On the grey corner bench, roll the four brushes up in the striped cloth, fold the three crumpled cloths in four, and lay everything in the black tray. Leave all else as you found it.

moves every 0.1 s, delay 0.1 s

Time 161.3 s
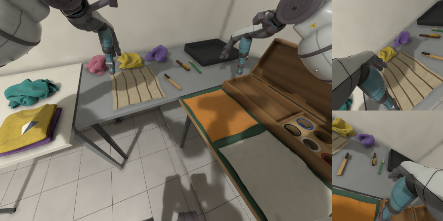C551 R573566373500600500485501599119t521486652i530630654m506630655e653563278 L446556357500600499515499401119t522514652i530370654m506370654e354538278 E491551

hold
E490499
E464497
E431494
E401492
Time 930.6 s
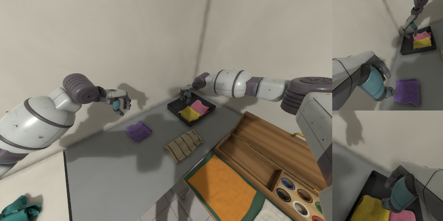C542 R537640434500600501446500584038t521529653i530587654m506588654e618555326 L440606364503600508470509405032t521468653i530416655m506416654e352596261 E490542

R505493473501500499500t500489500i500510500m500510500e521490486 L534518491499490501500t500511500i500489500m500489500
R506495472t500489500i500510500m500510500 L533518491499490501500t500511500i500489500m500489500
R506496472500500499500t500489500i500511500m500511500 L533519492499489501500t500511500i500489500m500489500
R505496472500500498500t500489500i500511500m500511500 L533518492499489500500t500511500i500489500m500490500
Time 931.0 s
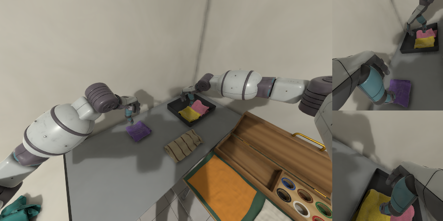C542 R540637423502600502446499584065t521515653i530601654m506601654e627552320 L454613360501600507485507401060t521482653i530402655m506402655e361604267 E490542

R505498472t500489500i500511500m500511500 L533519491499489500500t500511500i500489500m500490500
R506499472500500499500t500492500i500508500m500508500 L532520490499489501500t500511500i500490500m500490500
R506499472500500499500e516496485 L532520490499489501500t500508500i500493500m500492500e530517515
R505501472500499499500e515495485 L532520490499489500500
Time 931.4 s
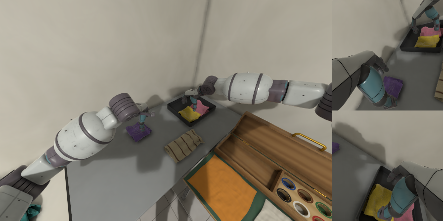C542 R542636409504600503446500584091t521503653i530614654m506614654e636550311 L469623356500600505503505400089t521497653i530387655m506387655e376614275 E490542

R505502472500498498500 L532520491499489500500
R506505471500498498500 L532521490499489500500
R506506472501498498500 L531520490499489500500
R506508472501498498500 L531521490498489500500
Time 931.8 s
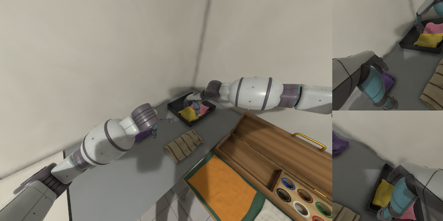C542 R545638397507600505444500583092t521502653i530614654m506614654e642550305 L482631352500600504520504402092t521498653i530386655m506386655e391623280 E490542

R506510471501498498500 L531522489498489500500e536516508
R506511471501498499500 L530521489499489501500
R505513472500498499500 L529520490499489501500
R505514473500498498500e509501487 L529520490499490500500e523498515
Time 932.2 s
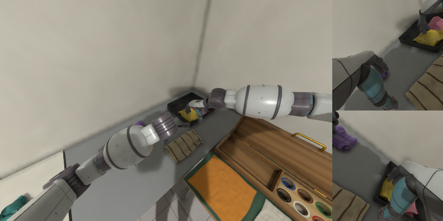C542 R547642385509599507441500581092t521502653i530614654m506614654e648552298 L495640347499600502536502407092t521498653i530386655m506386655e406630282 E490542

R505513476501498498500e508500488 L527518491499491499500e503467536
R504511480501498499500 L522515493499492499500e495449546
R503511483 L515513495499493500500e499458537
R503509487500499499500 L511510495498495500500e504474524
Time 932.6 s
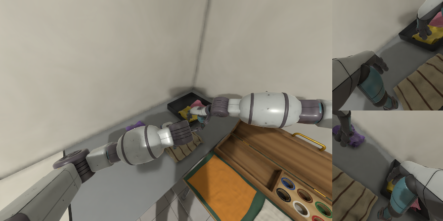C542 R549647377511599508439500580092t521502653i530614654m506614654e650553294 L504647344500600501546501411092t521498653i530386655m506386655e407619294 E490542

R502505492 L507505497e503486512
L503501499499499499500e500494504
L500500500
hold
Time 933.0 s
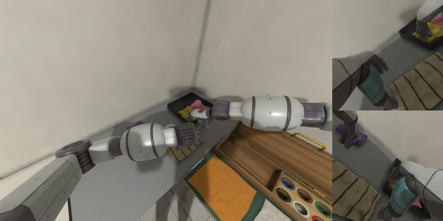C542 R550649374511599509439500579092t521502653i530614654m506614654e651554292 L507649343500600500550500413092t521498653i530386655m506386655e408612300 E490542

hold
hold
R500500500
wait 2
R499502500 L499502500
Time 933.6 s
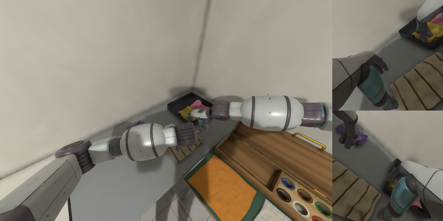C542 R549649374511599508439500579092t521502653i530614654m506614654e651554292 L507649343500600500550500413092t521498653i530386655m506386655e408612300 E490542

R499504500500500501500 L499504500501500499500
R499506499 L499506500
R499506499 L500506500501500499500
R499506499499500501500 L500506500501499498500
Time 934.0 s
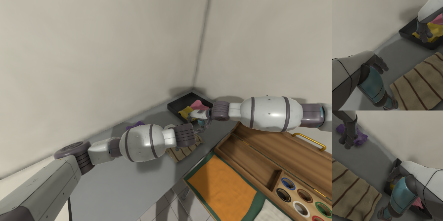C542 R549650374510599508439500579092t521502653i530614654m506614654e651554292 L506650343501600501550500413092t521498653i530386655m506386655e407612299 E490542

R499506499 L499505500501499498500
R499506499 L499505500501500498500
R498505499 L499505500502500499500
R499505499 L500506500502500499500
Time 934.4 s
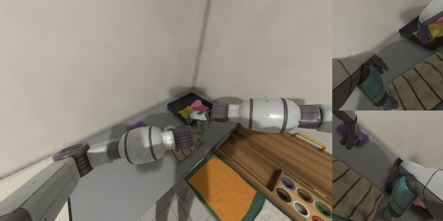C542 R549653373510599507439500579092t521502653i530614654m506614654e651555293 L506653343504600502550500414092t521498653i530386655m506386655e406614298 E490542

R499505500500500501500 L500505500501500498500
R499506500 L500505500501499498500
R499506499 L499505500
R499506499499500501500 L499506500501500499500
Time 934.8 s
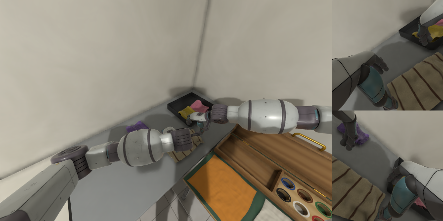C542 R548655373509599507439500579092t521502653i530614654m506614654e650556293 L506655343506600504551501414092t521498653i530386655m506386655e405615296 E490542

R499505499 L499506500501500498500
R499506499 L500506500
R499506500 L499506500501499498500
R500505500500500501500 L499506500
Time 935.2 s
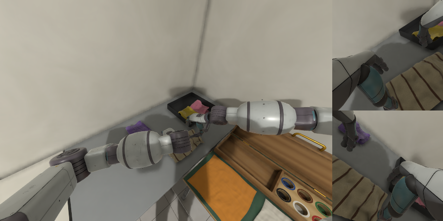C542 R548658373508599506439500579092t521502653i530614654m506614654e650558294 L506658343508600505551501414092t521498653i530386655m506386655e404617294 E490542

R500506500 L499506500501500499500e496500498
R500506499 L501505500501500499500e497500499
R499506499 L500506500501500499500e498501498
R500506500 L500506499501500499500
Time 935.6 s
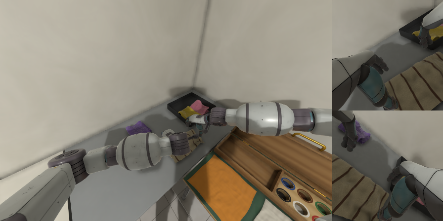C542 R547660372507600506439499579092t521502653i530614654m506614654e649559294 L506660343510599507552501414092t521498653i530386655m506386655e402618293 E490542

R500505500500500501500 L500506500501499499500
R499505500 L500506500
R499506500 L500506500501500499500
R499506500499500500500 L500505500
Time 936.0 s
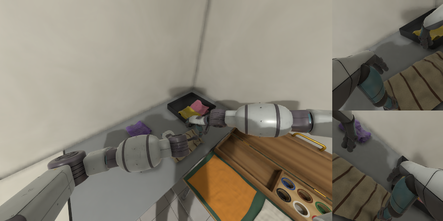C542 R547662372506600506439499579092t521502653i530614654m506614654e649560295 L506663343511599508552501415092t521498653i530386655m506386655e402619291 E490542

R500506499 L499506500500500499500
R500506500 L499506500
R500506500500500501500 L500506500501499499500
R500506500 L500505500
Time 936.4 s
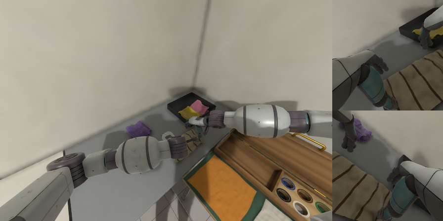C542 R547665372506600505439500579092t521502653i530614654m506614654e649561295 L506665343512599508552501415092t521498653i530386655m506386655e402620290 E490542

R500506500 L500506500
R500506500 L500506499
R500506500 L500506499
R500506499 L500506500500500499500e498500499
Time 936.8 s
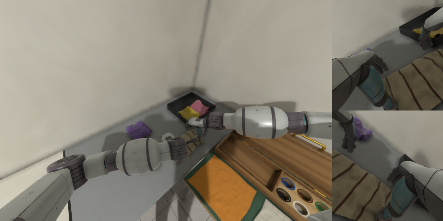C542 R547667372505600505439499579092t521502653i530614654m506614654e648562295 L506667343512599509553501415092t521498653i530386655m506386655e402621289 E490542

R499505500 L500506500e498500499
R500505500 L499506500e499501499
R500506500 L499506500e499502498
R500506500 L500506500e500502498
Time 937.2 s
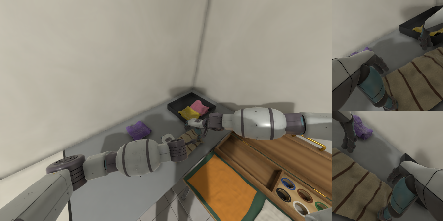C542 R547670372505600505439499579092t521502653i530614654m506614654e648563296 L506670343513599509553501415092t521498653i530386655m506386655e401621289 E490542

R500505500 L500506500501499499500e500502498
R500506500499500501500e498499503 L500506500e500502498
R500506500 L500505500
R500503501500500500500
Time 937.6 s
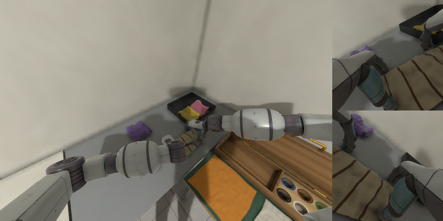C542 R547672372505600505439499579092t521502653i530614654m506614654e647564296 L506672343514599510554501416092t521498653i530386655m506386655e401622288 E490542

hold
L500500500
hold
hold
hold
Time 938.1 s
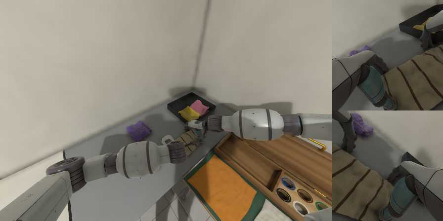C542 R547673372505600505439499579092t521502653i530614654m506614654e647564297 L506673343514598510554501416092t521498653i530386655m506386655e401622287 E490542

R500501500 L500501500
R500502500 L501502500
R500502500 L501502500
R500502500 L500502500
R500502500 L500502501
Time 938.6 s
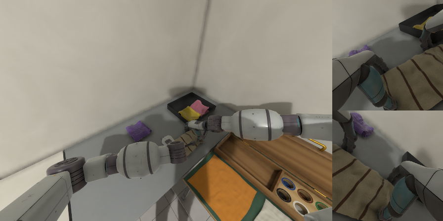C542 R547674372505600505439499579092t521502653i530614654m506614654e647564297 L506674343514598510554501416092t521498653i530386655m506386655e401623287 E490542

R500503500 L500503500
L500502500
R500502500 L500502500
hold
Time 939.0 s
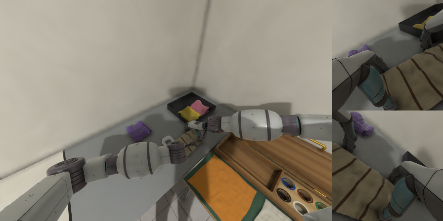C542 R547675372505600505439499579092t521502653i530614654m506614654e646564297 L506674343514598510554501416092t521498653i530386655m506386654e401623287 E490542

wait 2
Rt500503500i500497500m500498500 Lt500498500i500501500m500502500
Rt500506500i500494500m500495500 Lt500495500i500504500m500505500
Ri500494500m500495500
Rt500505500i500494500m500495500 L500501500t500495500i500504500m500505500
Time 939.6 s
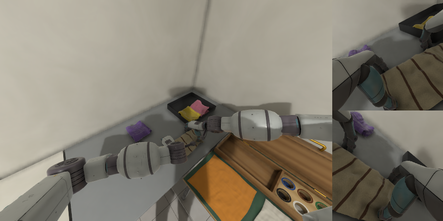C542 R547675372505600505439499579084t521506653i530610654m506611654e646565297 L506675343514599510554502416087t521495653i530389655m506388654e401623287 E490542

R500501500t500505500i500494500m500495500 Lt500496500i500504500m500505500
R500502500t500505500i500494500m500495500 Lt500496500i500504500m500505500
R500502500t500505500i500494500m500495500 L500502500t500496500i500504500m500505500
R501502500i500495500m500495500 Lt500496500i500505500m500505500
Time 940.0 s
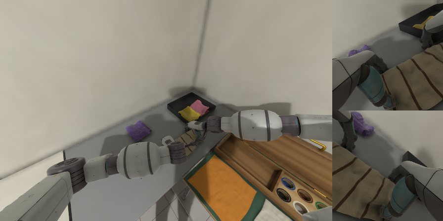C542 R547675372505600505439499579073t521510653i530603654m506605654e646565297 L506675343514599511554502416078t521491653i530393655m506392654e401623287 E490542

Rt501505500i500495500m500495500 Lt500496500m500505500
Rt501505500i500495500m500495500 Lt500496500i500505500m500505501
R500502501t500505500i500495500m500495500 Lt500496500i500505500m500505501
Rt500505500i500495500m500495500 Lt500496500i500505500
